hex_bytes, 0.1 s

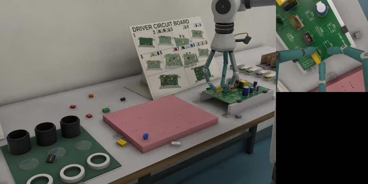R 296 388 967, 6 100 4, -45 7 -89, 28, tips 0 -21 200, 17 9 199, -17 10 199. Base. Camera 457, 0 38 92, 100 0 0

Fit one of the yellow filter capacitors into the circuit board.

7FF80482C8307E87E7EDD8008228027E67F280180D7F97FE800800800
